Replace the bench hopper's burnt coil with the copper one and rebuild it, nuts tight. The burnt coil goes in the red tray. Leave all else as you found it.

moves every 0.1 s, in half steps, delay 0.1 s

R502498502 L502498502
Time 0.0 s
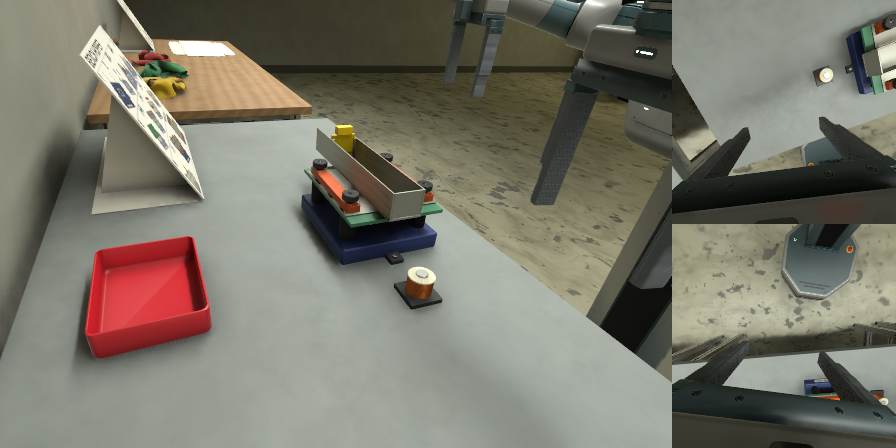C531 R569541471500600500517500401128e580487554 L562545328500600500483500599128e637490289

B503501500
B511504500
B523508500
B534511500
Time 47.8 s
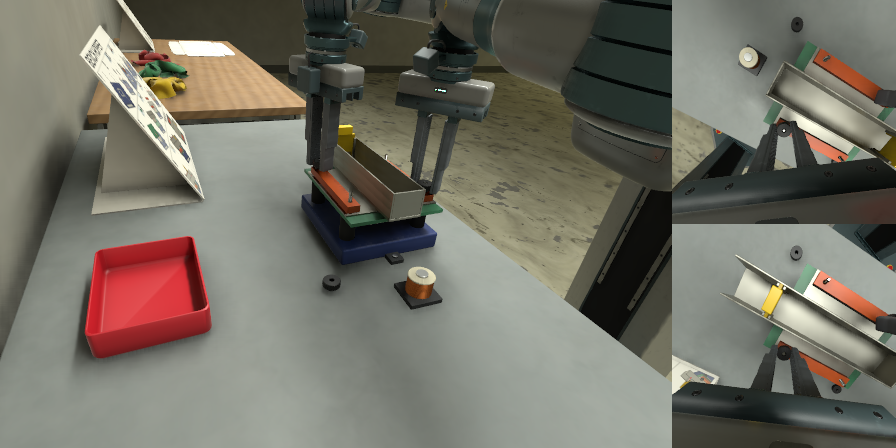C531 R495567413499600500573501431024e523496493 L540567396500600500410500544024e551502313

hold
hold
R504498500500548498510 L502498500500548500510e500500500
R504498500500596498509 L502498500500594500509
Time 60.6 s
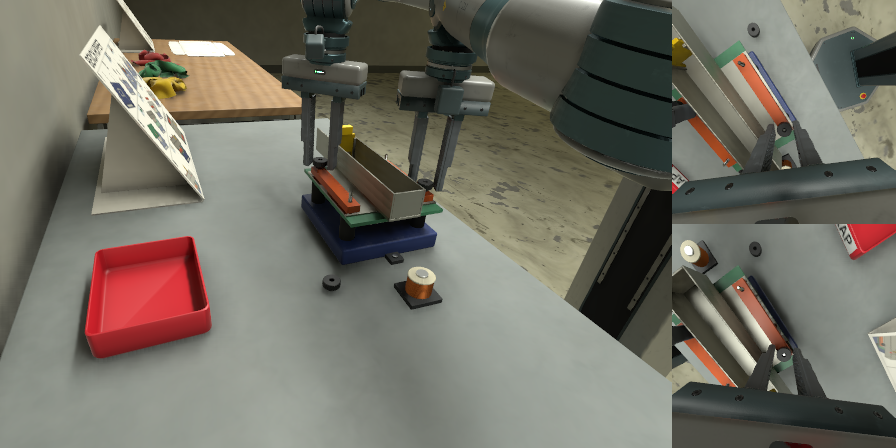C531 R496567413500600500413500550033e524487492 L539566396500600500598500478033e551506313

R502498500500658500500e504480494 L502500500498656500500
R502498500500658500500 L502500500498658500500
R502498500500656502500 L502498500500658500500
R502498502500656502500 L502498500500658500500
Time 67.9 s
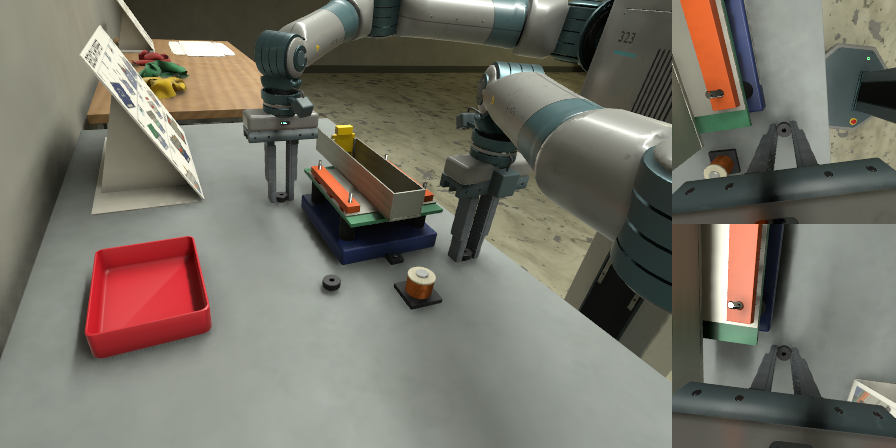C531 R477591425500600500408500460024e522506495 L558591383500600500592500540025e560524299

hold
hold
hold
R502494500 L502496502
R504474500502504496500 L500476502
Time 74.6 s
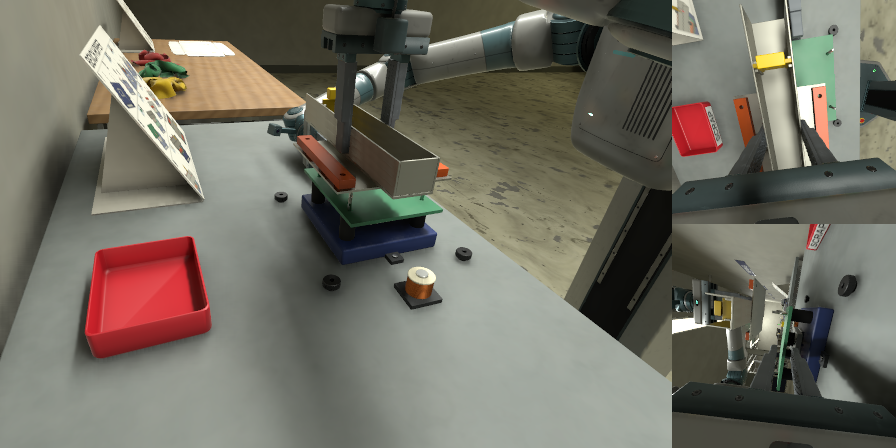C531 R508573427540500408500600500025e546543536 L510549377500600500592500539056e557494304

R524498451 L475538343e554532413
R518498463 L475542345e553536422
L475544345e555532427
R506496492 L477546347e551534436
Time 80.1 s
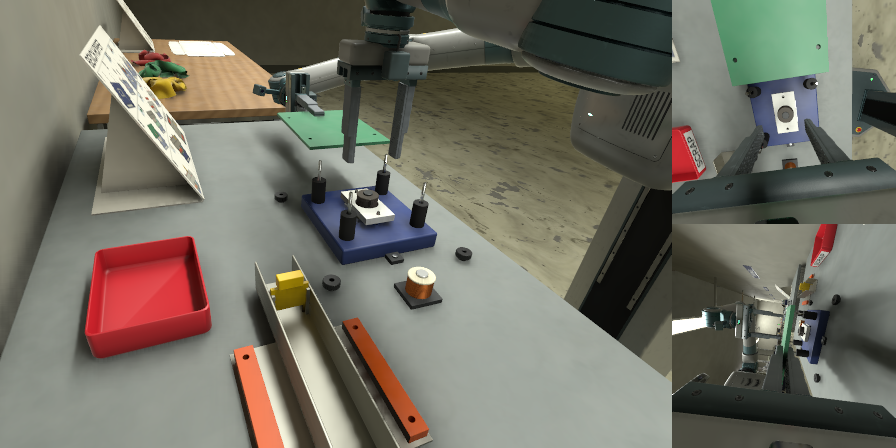C531 R493559462540501408500600501006e547534542 L517560404500600499592500540076e547498325

L504572502
L502562500
R504496500496500498500 L504540500
hold
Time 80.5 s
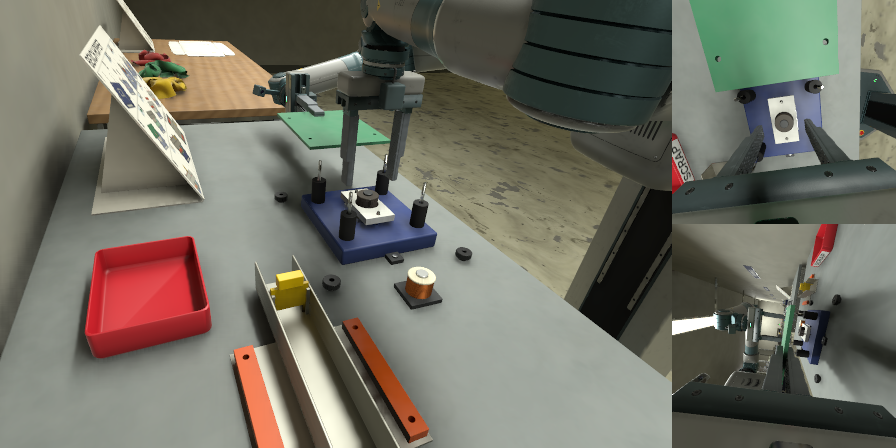C531 R493559462540500408500600500006e547534542 L517570405500600500592500540076e546505325

hold
hold
L502498498
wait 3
R504492496
hold
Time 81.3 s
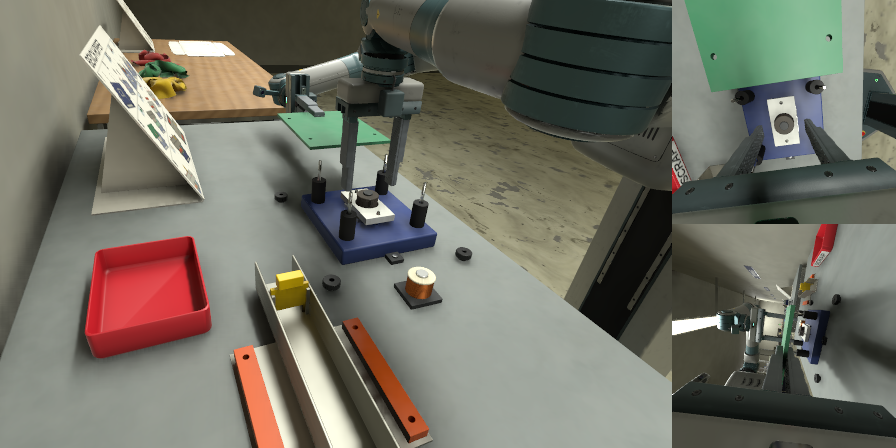C531 R493559462540500408500600500006e547535542 L518571405500600500592500540076e546506325

hold
R502492498
hold
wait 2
L502518498
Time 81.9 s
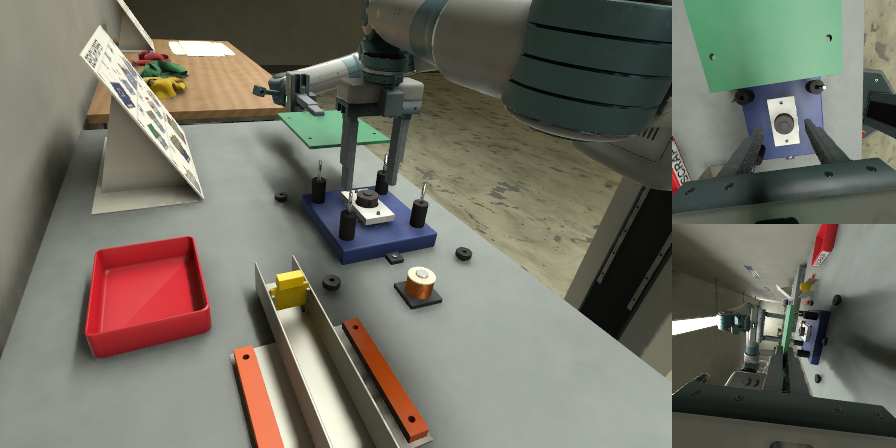C531 R493559462540500408500600500006e547534542 L518571405500600500592500540076e546506325

L502538498
L502556496e500534500
L502558498e500530500
L504544498e500526502
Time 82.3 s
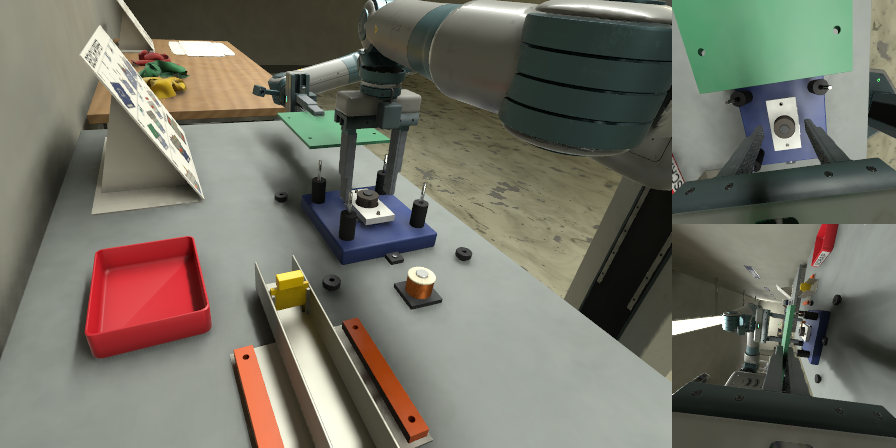C531 R493559462540500408500600500006e547534542 L517578405500600500592500540076e546509325

Le500518502
R504492498
hold
hold
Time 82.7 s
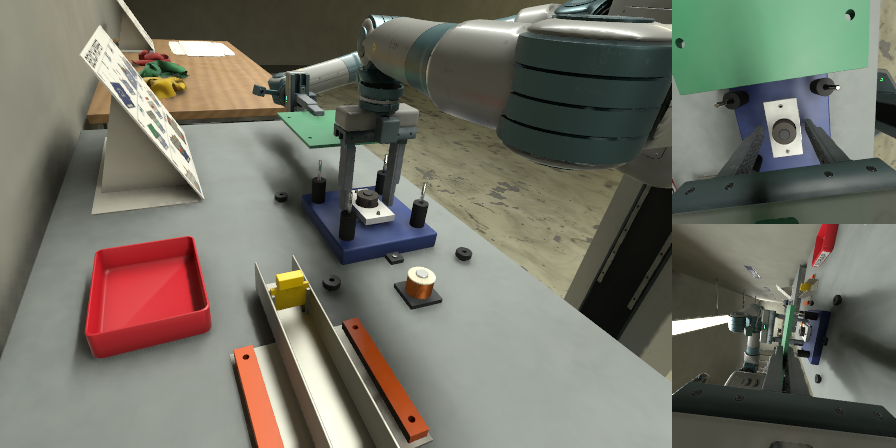C531 R493559462540500408500600500006e546534541 L518582405500600500592500540076e546511324

hold
L502498498500502500468
hold
hold
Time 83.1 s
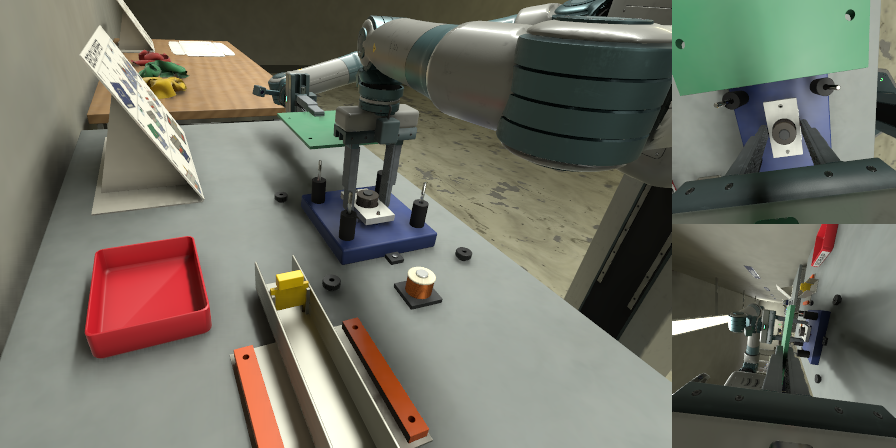C531 R493559462540500408500600500006e546534541 L518582405500600500592500539055e546511325

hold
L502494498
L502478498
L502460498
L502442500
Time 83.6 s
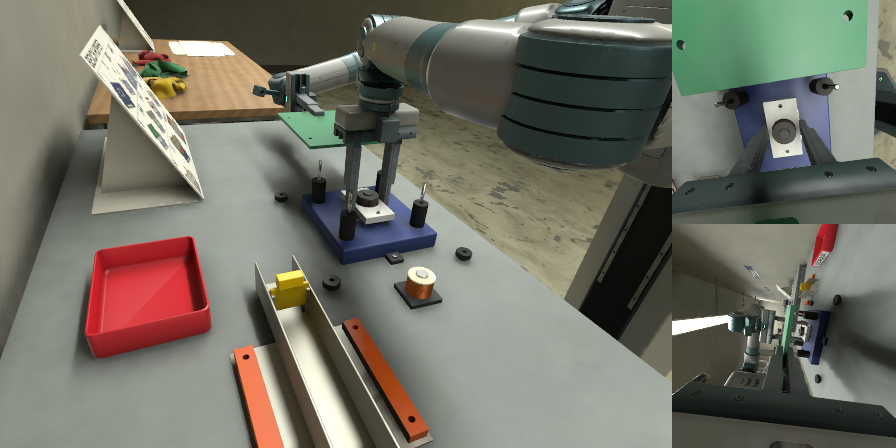C531 R493559462540500408500600500006e546534541 L518580405500600500592500539055e546510324

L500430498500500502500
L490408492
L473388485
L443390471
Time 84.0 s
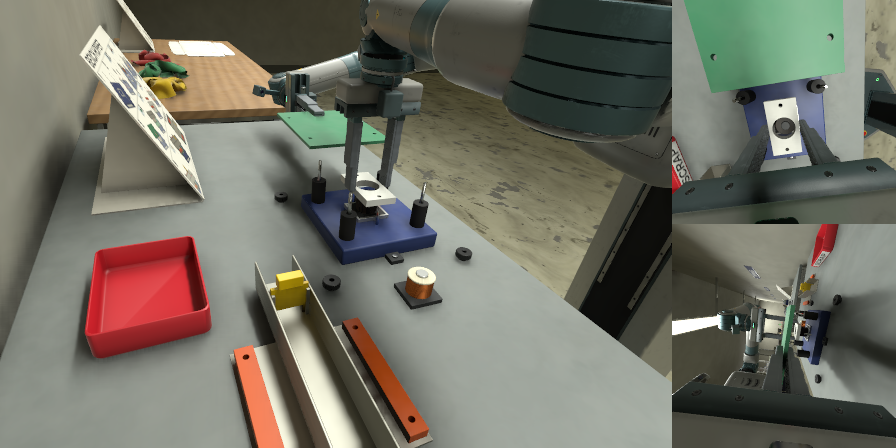C531 R493559462540500408500600500006e546534541 L516567404500600500592500539056e546503324

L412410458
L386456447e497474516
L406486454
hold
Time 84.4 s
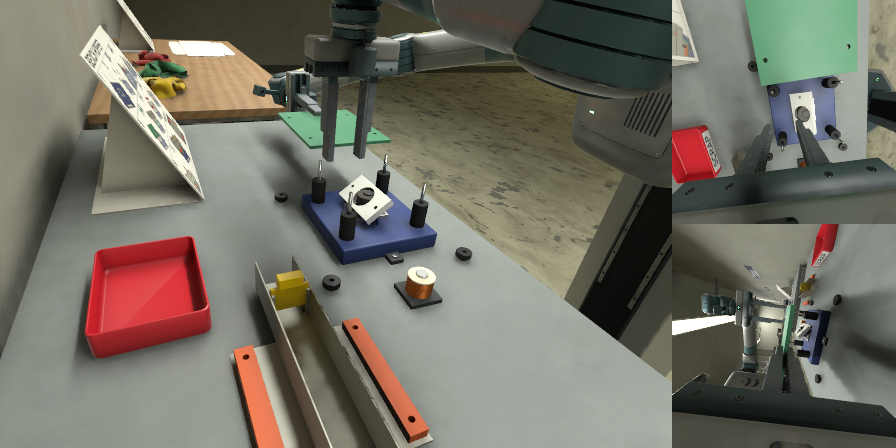C531 R493559462540500408500600500006e546534541 L501557397501600500592499539044e546497325

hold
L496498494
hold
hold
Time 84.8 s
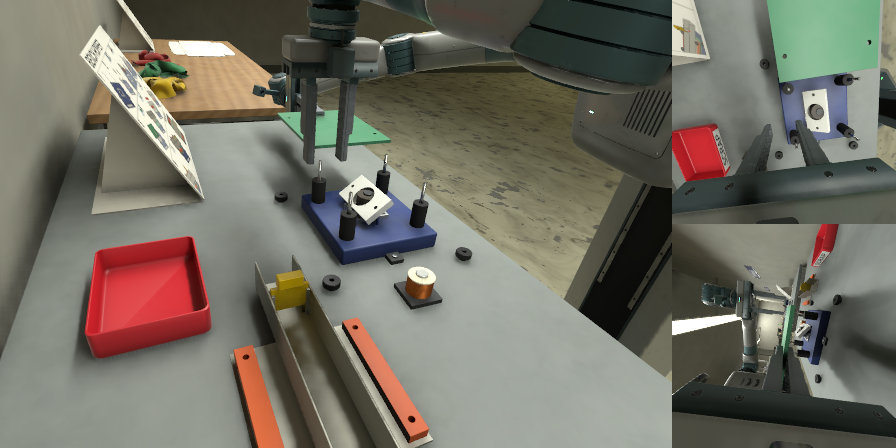C531 R493559462540500408500600500006e547534541 L498557396500600500592500539044e546497326

L502498498500500500530
R504496498
hold
hold
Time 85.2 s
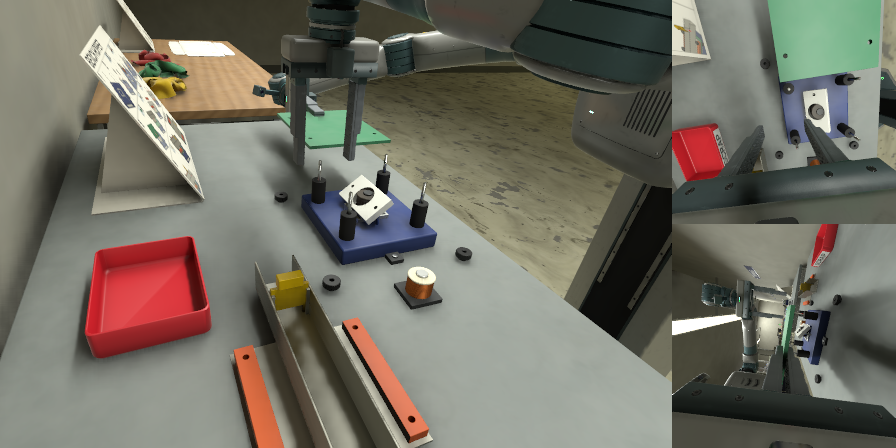C531 R493559462540500408500600500006e547534541 L498557396500600500592500539074e546497326

hold
L506502500502500496500
L512506501506500490500
L522516507509498478500
L531524511514498463497
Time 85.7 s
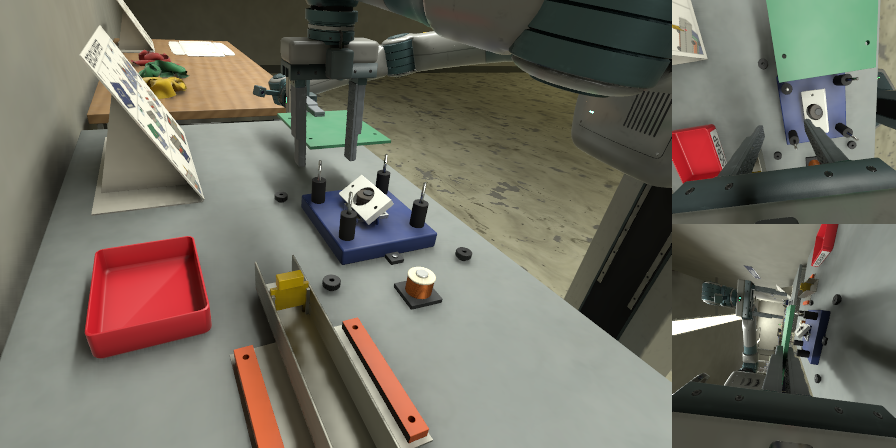C531 R493559462540500408500600500006e547534541 L499558396505600502592495539074e546499326

L541532514520496451500
L547536516523496443500
L549536518523494439500
L547534518523496441500
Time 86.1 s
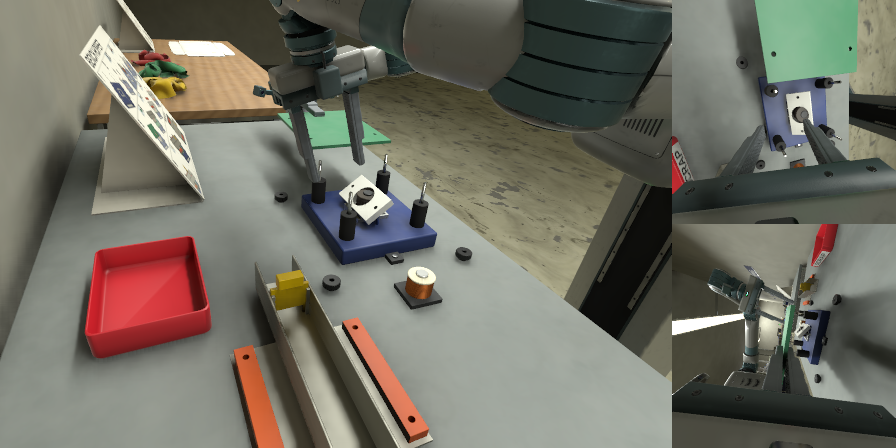C531 R493559462540500408500600500006e547534541 L505564399533594513585465539071e544508330

L541528516520496449500e494554544
L533520513516496461500e494536536
L522510507511498475500e495522528
L514504503e497510518
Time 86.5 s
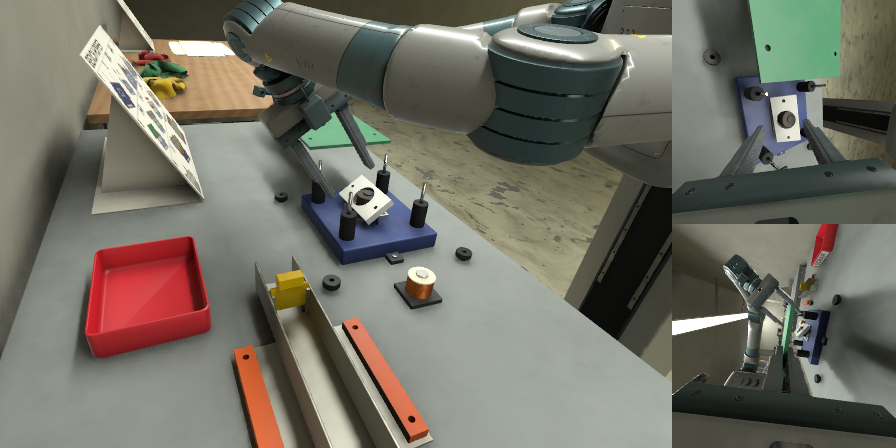C531 R493559462540500408500600500006e547534542 L510568401554581523573442536071e544515336

L508500500504500494500
hold
hold
hold
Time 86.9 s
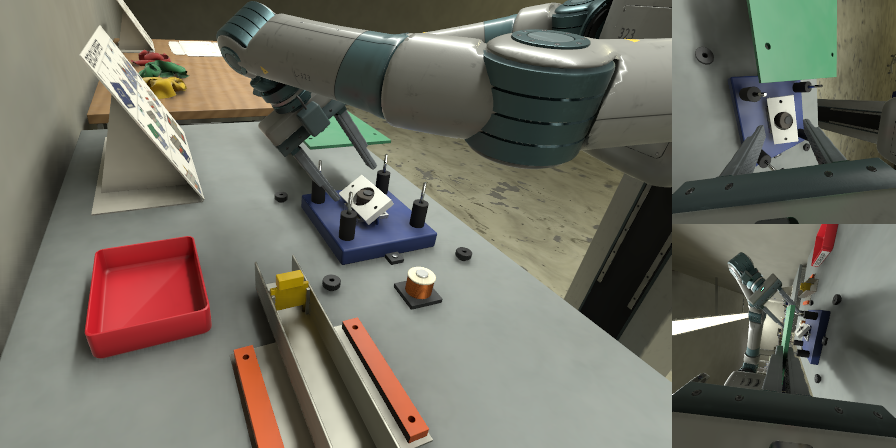C531 R493559462540500408500600500006e547534541 L511568401556579524571439535071e543515336

L504500500500500502496
L512512503500500508500
L520522507503500512500
L526532509503500512500
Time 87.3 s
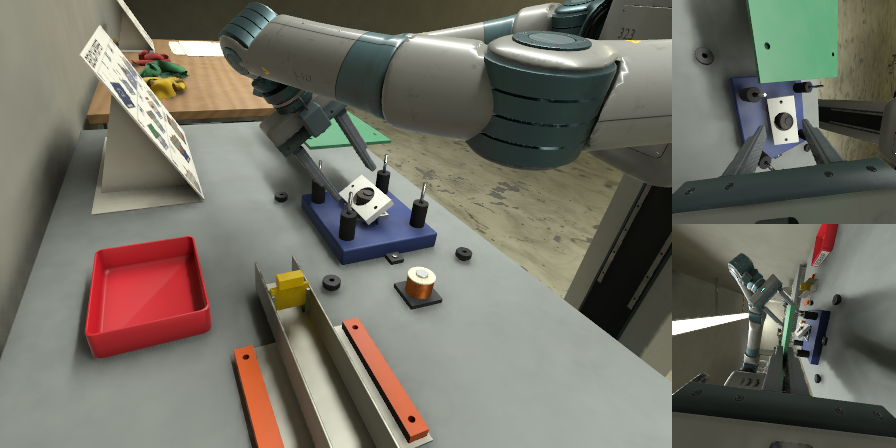C531 R493559462540500408500600500006e547534541 L512570402554581524573441535067e544516334

L526532509
L522530509
L520526509
L518522505
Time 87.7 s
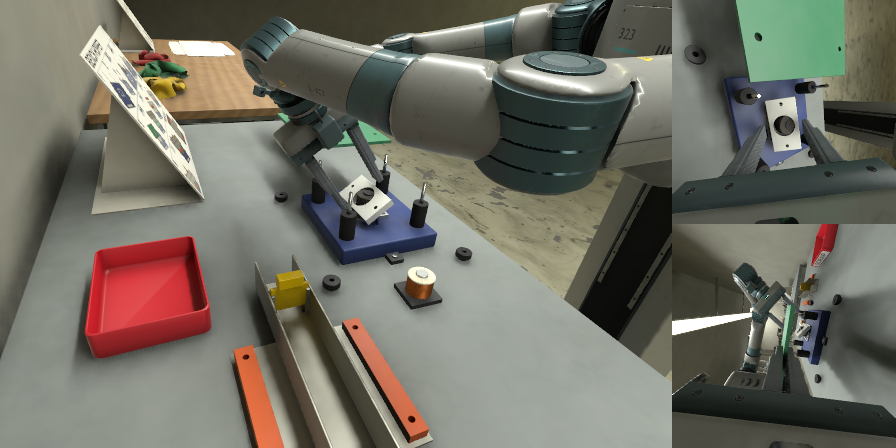C531 R493559462540500408500600500006e547534541 L515575403551582525575443535067e545520331

L514516503
L510510502
hold
hold
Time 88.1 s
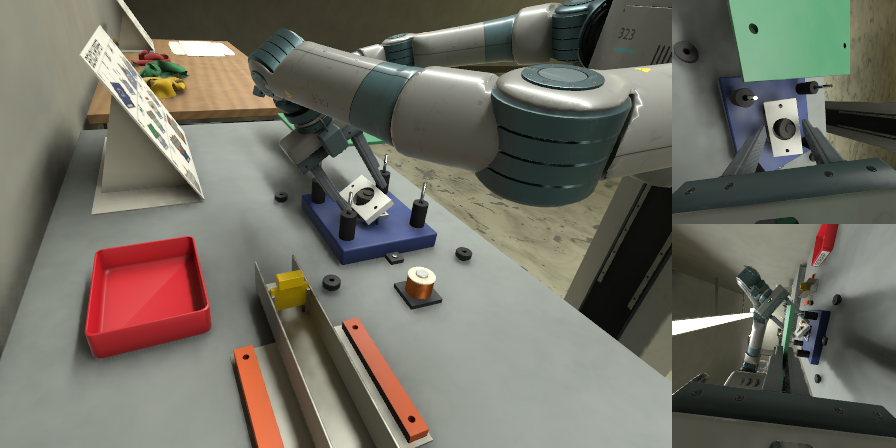C531 R493559462540500408500600500006e547534541 L516577404551582525575443535067e546521330

hold
hold
L504498498500500500477
hold
hold
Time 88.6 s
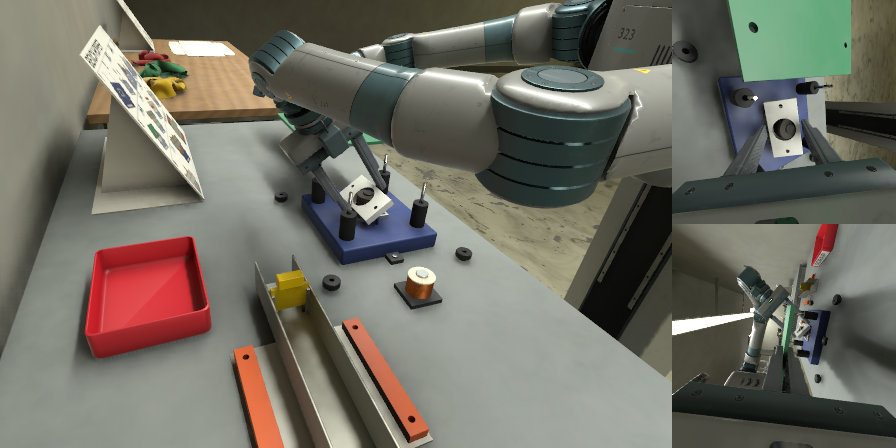C531 R493559462540500408500600500006e547534541 L517577404551582525575443535055e546522330

hold
L502496498
L500494496
L496488496
L494482494
L490474492500500502500
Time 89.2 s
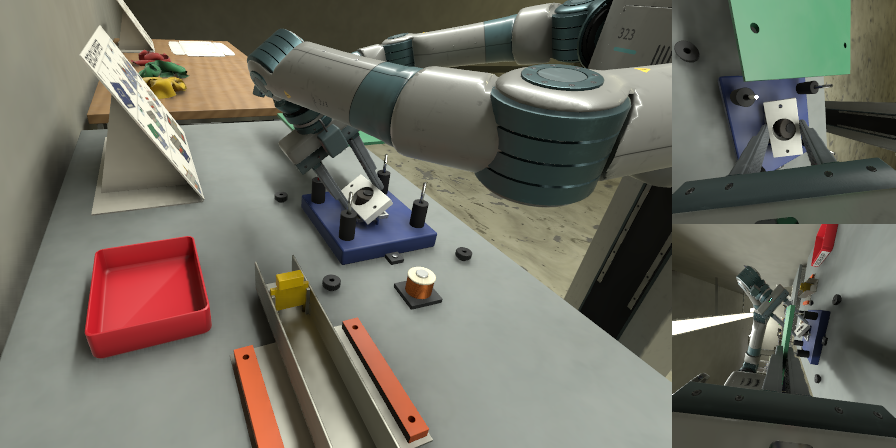C531 R493559462540500408500600500006e547534541 L516576404551582525574443535055e545521330

L486470491500500504500
L483464489496500510500e496466502
L483460489491500520500
L481460489485500531500
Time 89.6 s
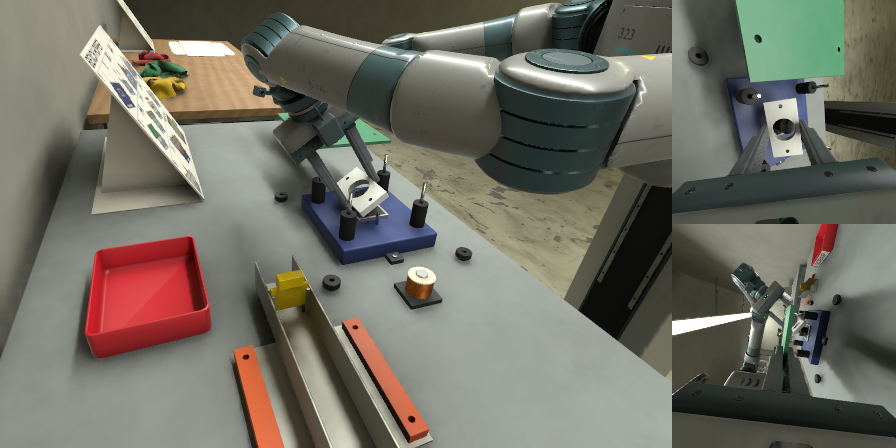C531 R493559462540500408500600500006e547534541 L513572402548585523577447536055e545516330

L479462487480500541500
L475468485478498545500
L473474485476498549500
L471482485478500547500
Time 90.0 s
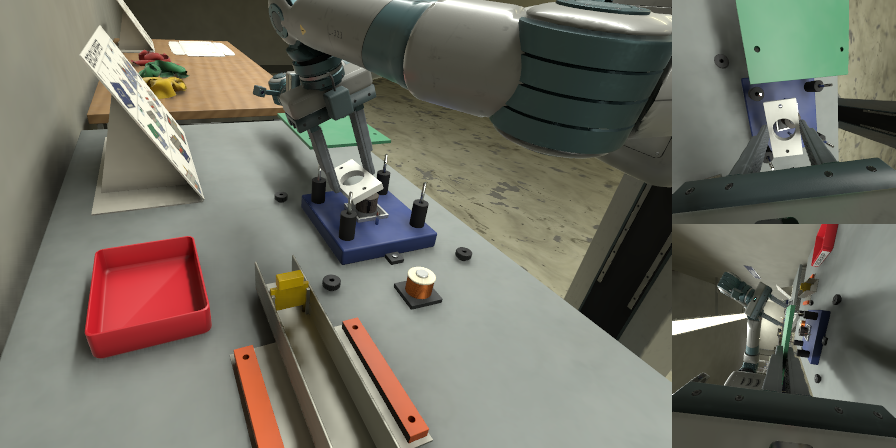C531 R493559462540500408500600500006e547534541 L509567400527596513586470541055e546507326

L473486487478500545500e506452490
L477490489482500539500
L486492493485500531500
L492496494491500520500
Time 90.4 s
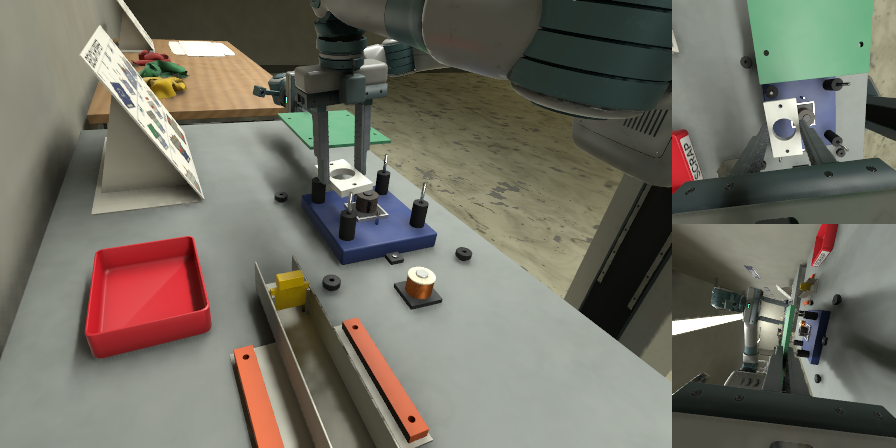C531 R493559462540500408500600500006e547534541 L505565399505600502590495543055e546500325

hold
hold
hold
hold
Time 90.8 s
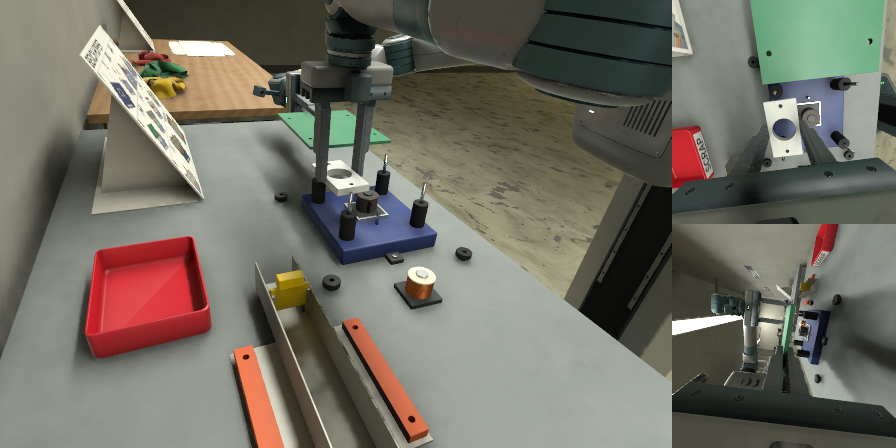C531 R493559462540500408500600500006e547534541 L504565399500600500590500543055e547499324

L494476492
L477458487500502500500
L449458474
L424478465
L406528456500502500500
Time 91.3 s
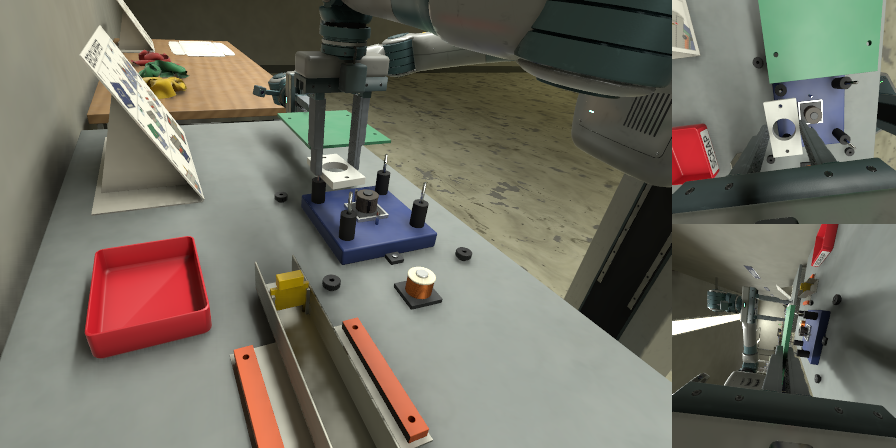C531 R493559462540500408500600500006e547534541 L499561396500600500591500542055e546497326

R502494498 L404576454498504502500e487546533
L420624460498504502500e489572529
L445646470e491580526
L469638481500504504500
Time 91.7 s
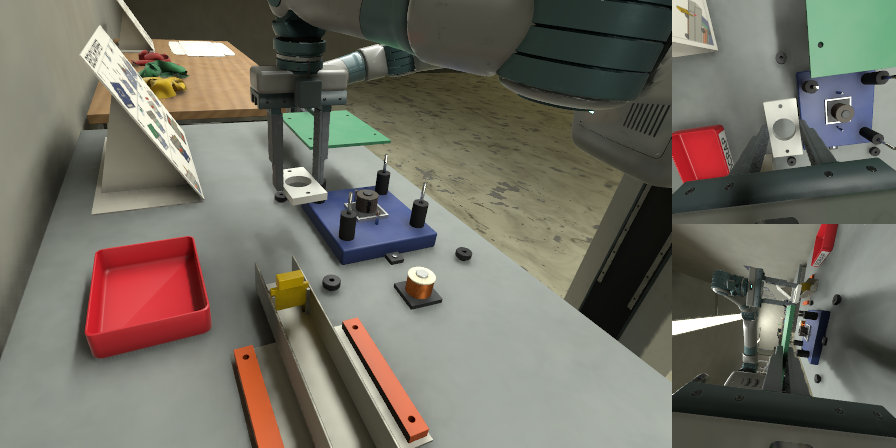C531 R493559462540500408500600500006e547534541 L485572390501600500591499541055e545506330

L488614491
L498572496
hold
L502512498
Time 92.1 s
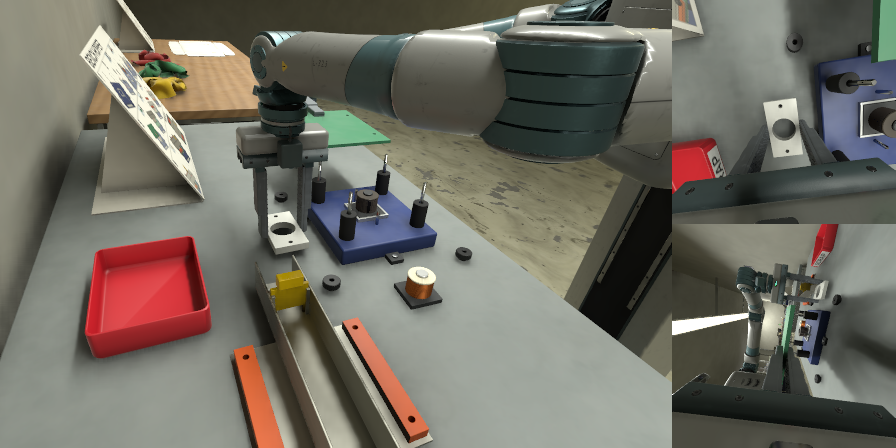C531 R493559462540500408500600500006e547534542 L482590389500600500592500539055e545514331

L502502498500500500500
hold
hold
L504500498500500500519
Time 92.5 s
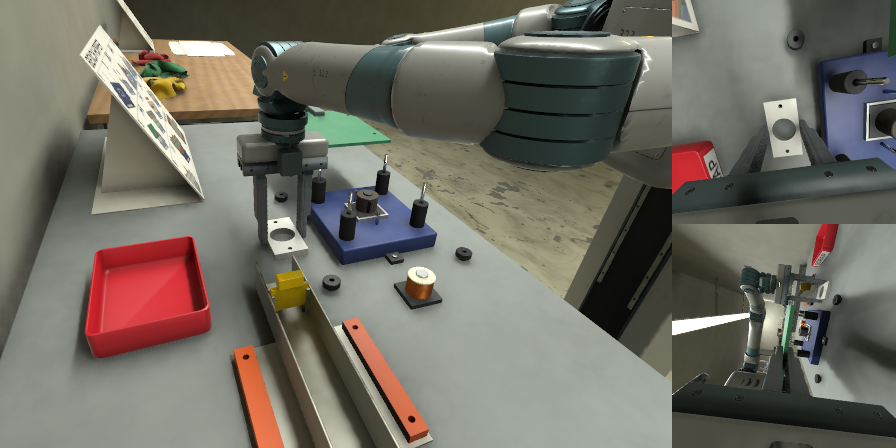C531 R493559462540500408500600500006e547534542 L482591389500600500592500539055e545514331

hold
hold
hold
L502492500
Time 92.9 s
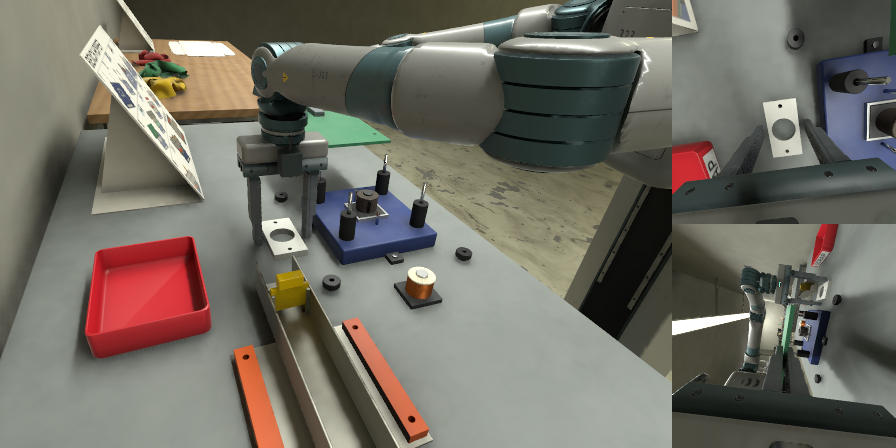C531 R493559462540500408500600500006e547534541 L482591389500600500592500539074e545514330

L502472500
L502448500
L504426500
L510416502502500500496
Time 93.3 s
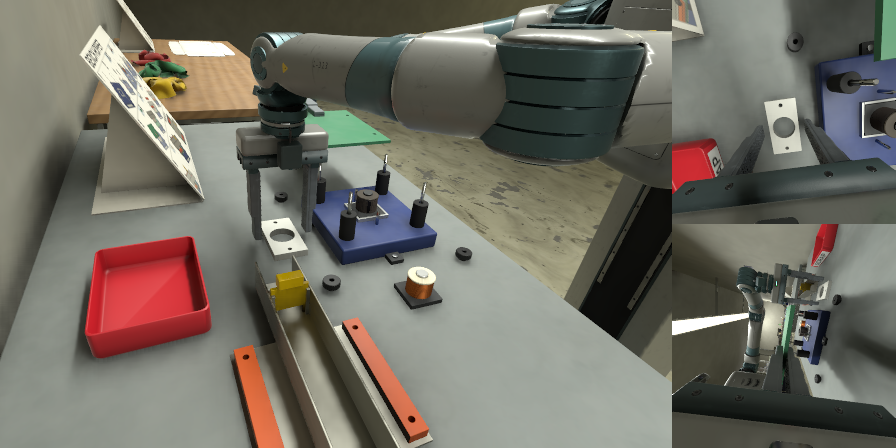C531 R493559462540500408500600500006e547534542 L482585389500600500592500539074e545511330

L531416511508500504500
L559424525514500505494e518466447
L594426542522500509500e527474423
L623428555529500511494e532478414
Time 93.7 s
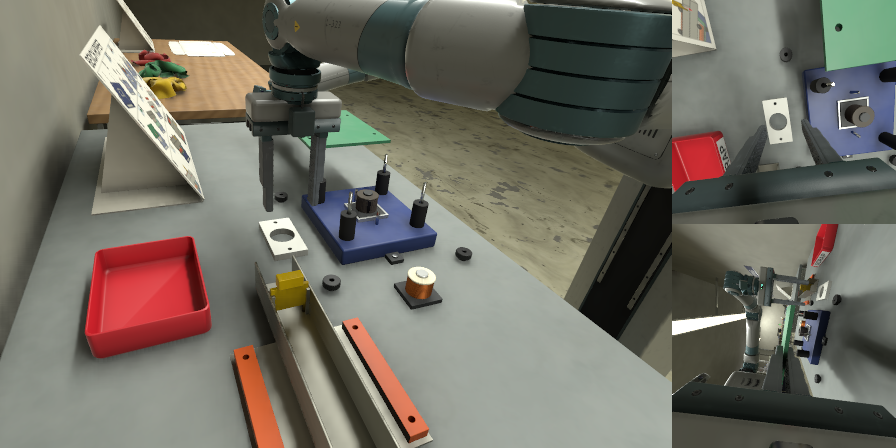C531 R493559462540500408500600500006e546534541 L488573392497600506592501539064e547505323

L641434564531500513500
L647442563533500513500
L629462556528500509500
L602484543524500507500
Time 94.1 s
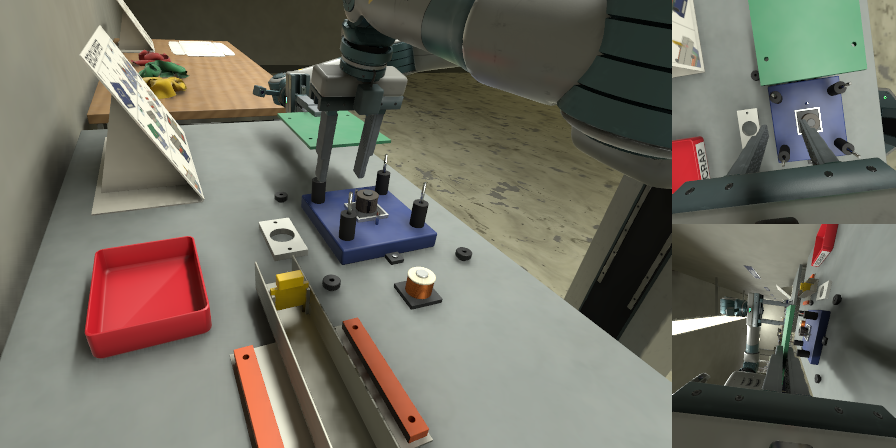C531 R493559462540500408500600500006e547534541 L509564402489597522592502540058e552504310

L565518527
L535544514508502502497
L516566505
L506572500
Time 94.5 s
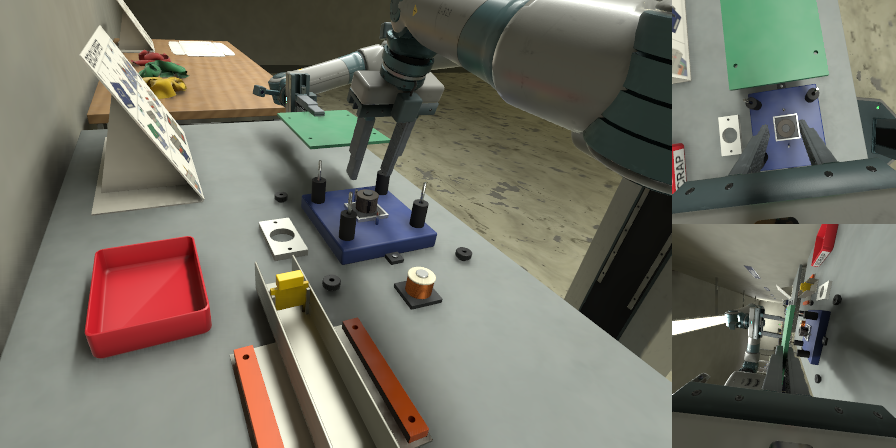C531 R493559462540500408500600500006e546534541 L517569405487595528592501539055e554509307

L504572498
L504566498
L504546498
hold
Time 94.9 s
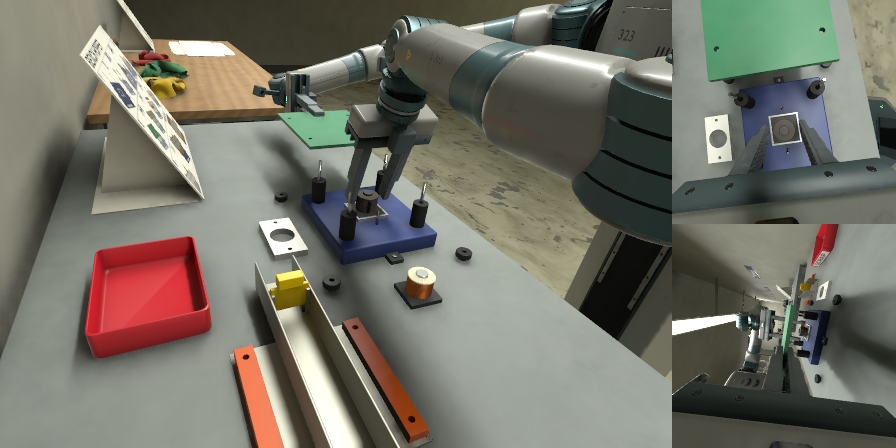C531 R493559462540500408500600500006e546534541 L517579405488595528592500539055e555516306

L502508500
hold
hold
hold
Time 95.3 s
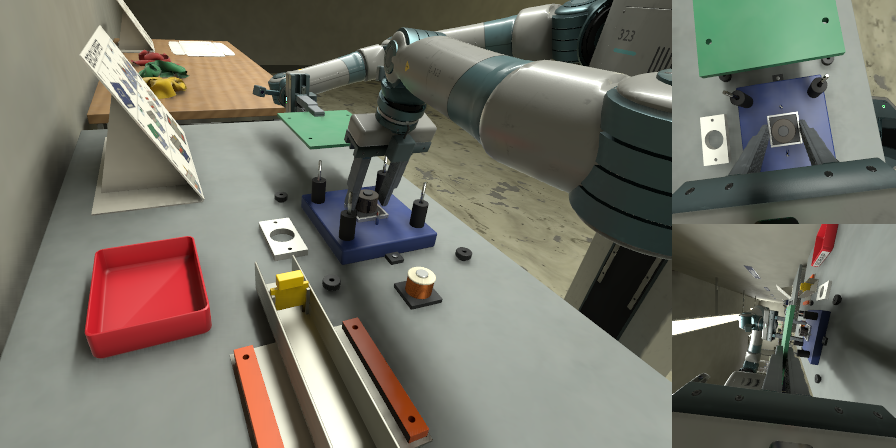C531 R493559462540500408500600500006e546534541 L517581405487595528592501539055e555517306

L502498498500500500473
hold
hold
hold
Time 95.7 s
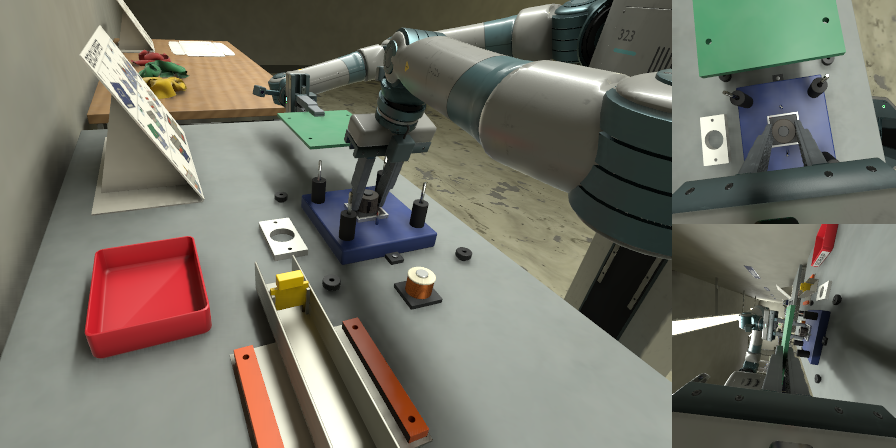C531 R493559462540500408500600500006e547534541 L517581405487595528592501539039e555517306

L504494498
L502482498
L502462498500498500500e498476500
L492426490500490500500e498454498
L477396479500480500500e500434494
Re494504490 L450380456500470500500e505428488
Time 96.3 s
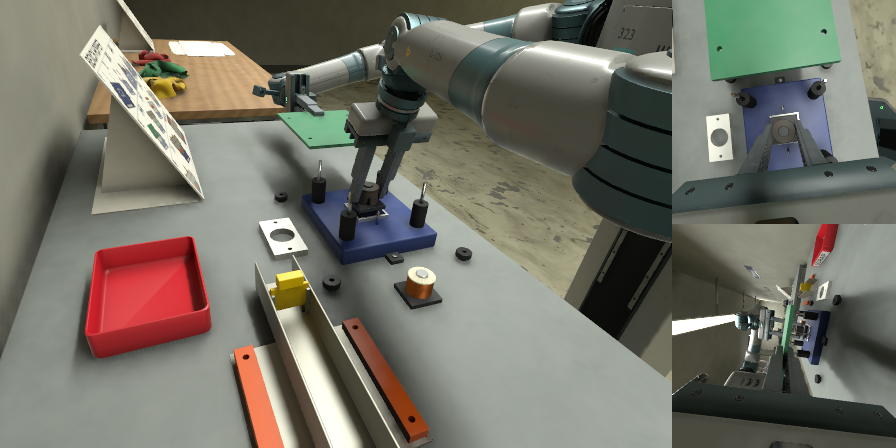C531 R493559462540500408500600500006e546533541 L516572404487595527590500543039e554512306

L423382433502464500500e509432484
L398398414502462500500e513446479
L381418401502460502500e511460483
L373438394500460502500e506470494
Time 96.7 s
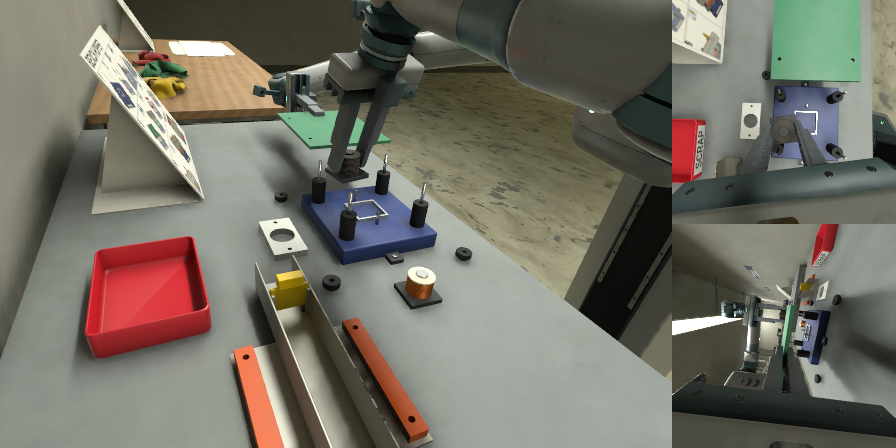C531 R493559462540500408500600500006e546533541 L502556393482595525580499560039e556502303

L367456390500460502500e502478500
L365472386498458502500
L365486384498458502500
L365502384498458502500
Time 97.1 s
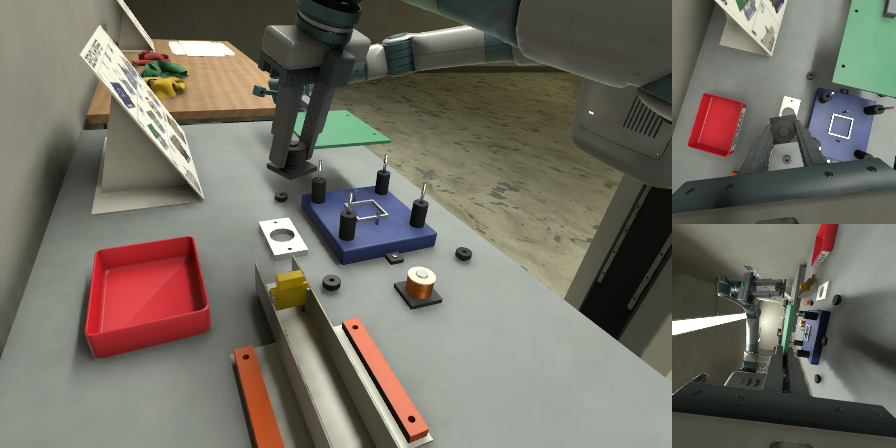C531 R493559462540500408500600500006e546533541 L480551376477595520565499576039e556499303

L367516384500460502500
L369534386500460502500e470518551
L373552390498460504500e467524562
L385574401498460504500e465534570
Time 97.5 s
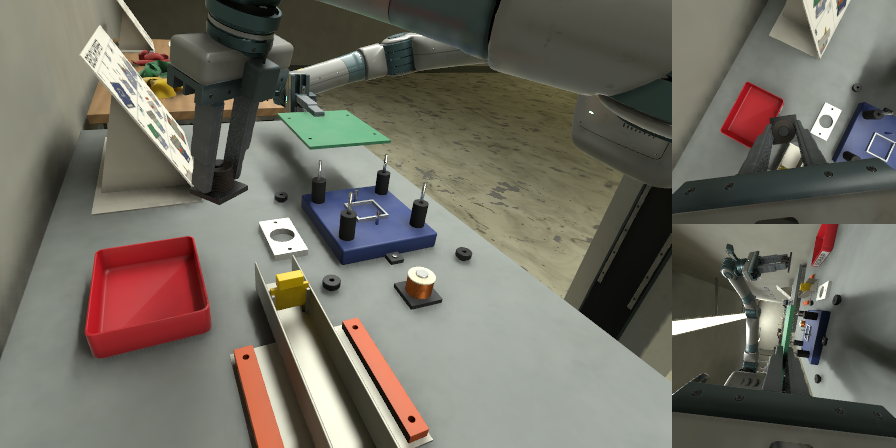C531 R493559462540500408500600500006e546533542 L459555358474595515547499588039e553501310

L404590416498462504500
L435596441498468502500
L464590462498476502500
L487562483
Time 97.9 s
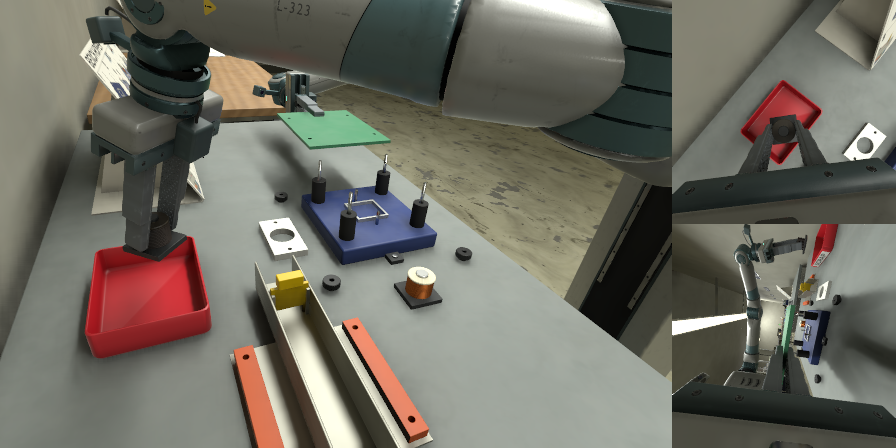C531 R493559462540500408500600500006e546533541 L446570347471595510530499595039e548508319

L498532492
hold
hold
hold
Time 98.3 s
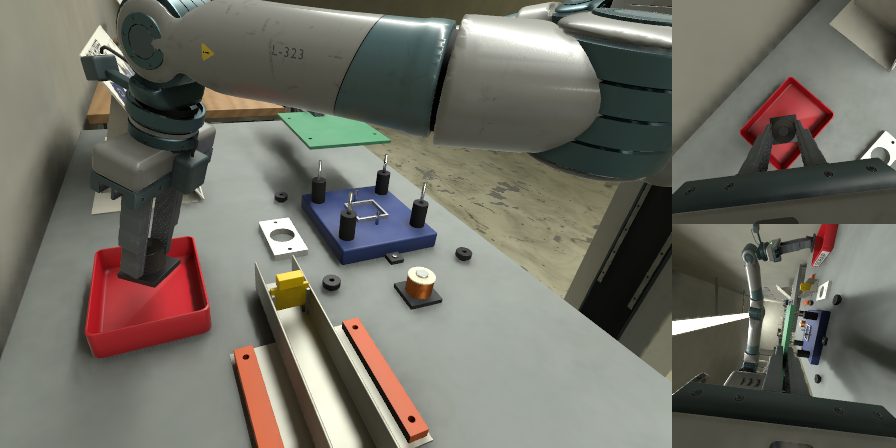C531 R493559462540500408500600500006e546533541 L445574346471595509527500596039e548510319

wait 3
L506494500
L508494500
hold
hold
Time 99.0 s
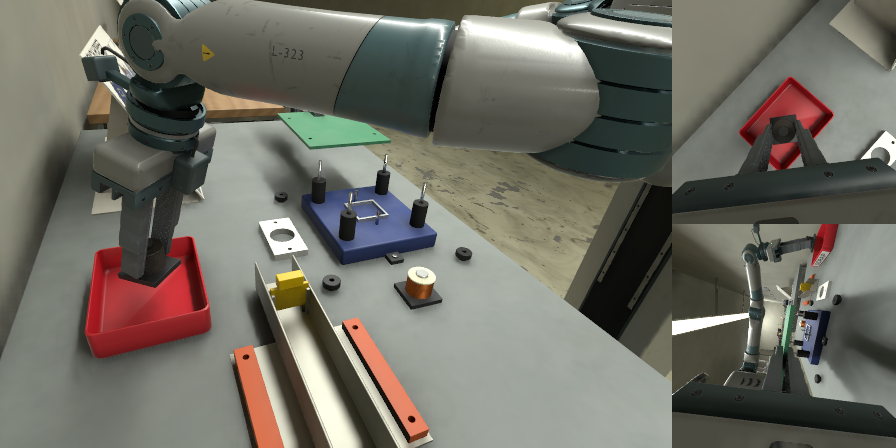C531 R493559462540500408500600500006e546533541 L445574347471595509528500596039e548510319

hold
hold
L504512500
L502528500
L504546500
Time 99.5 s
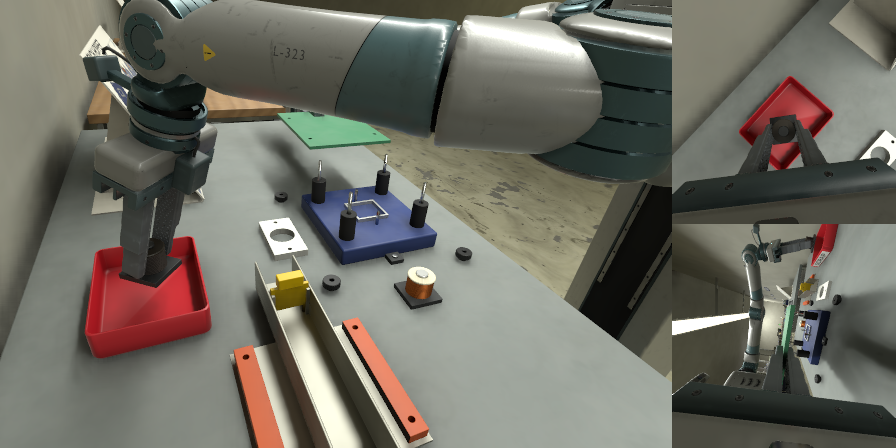C531 R493559462540500408500600500006e546533541 L445575347471595509527500596039e548511319

L504552500
L504552500
L504546500
L506530500
